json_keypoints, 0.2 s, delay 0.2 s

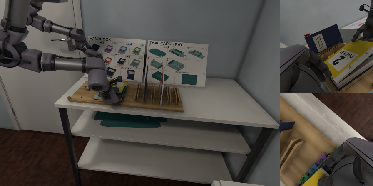R 282 -113 72, 37 91 -20, 11 -25 -96, 4, tips 16 38 125, 21 58 126, 5 56 126, -11 54 121, -29 52 109. L 181 164 104, 11 -42 -90, -81 49 -33, 30, tips 15 -24 124, 22 -69 126, 5 -69 125, -11 -40 66, -27 -38 60. Base. Camera 193 -885 491, 23 85 -48, 97 -24 5
{"right": {"points": [236.9, -222.0, 95.4, 280.3, -110.1, 83.3, 282.9, -116.2, 60.3], "thumb": [16.2, 38.3, 125.1], "index": [21.4, 58.5, 125.8], "middle": [5.0, 56.0, 126.0], "ring": [-11.4, 54.4, 121.1], "little": [-29.1, 51.8, 109.1]}, "left": {"points": [168.6, 215.0, 212.4, 161.3, 176.3, 96.3, 201.5, 151.9, 112.6], "thumb": [14.8, -24.2, 124.0], "index": [22.4, -69.0, 125.5], "middle": [5.0, -68.9, 125.0], "ring": [-11.3, -39.9, 66.0], "little": [-27.1, -37.7, 59.7]}, "base": [0.0, 0.0, 0.000]}

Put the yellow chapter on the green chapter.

{"right": {"points": [236.9, -221.0, 99.6, 279.3, -107.3, 91.0, 283.3, -118.7, 52.8], "thumb": [15.2, 29.0, 124.4], "index": [22.5, 67.3, 125.2], "middle": [5.0, 63.3, 125.0], "ring": [-12.5, 62.1, 121.2], "little": [-30.4, 58.4, 109.0]}, "left": {"points": [168.6, 215.0, 212.4, 161.3, 176.4, 96.3, 201.6, 151.8, 112.7], "thumb": [14.8, -24.1, 124.0], "index": [22.2, -69.2, 125.5], "middle": [5.0, -69.1, 125.1], "ring": [-11.3, -39.9, 66.1], "little": [-27.1, -37.9, 59.5]}, "base": [0.0, -0.1, 0.000]}
